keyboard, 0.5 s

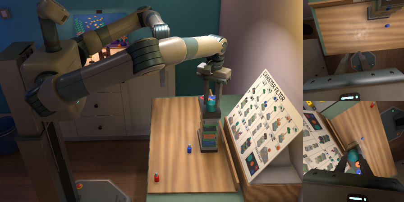R 220 649 1026, 0 100 1, -80 -1 60, 41. L 20 670 1278, 0 100 0, 1 0 -100, 37. Base. Camera 1720, -3 52 85, 100 5 0

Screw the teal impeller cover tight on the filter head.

R> q44 z8
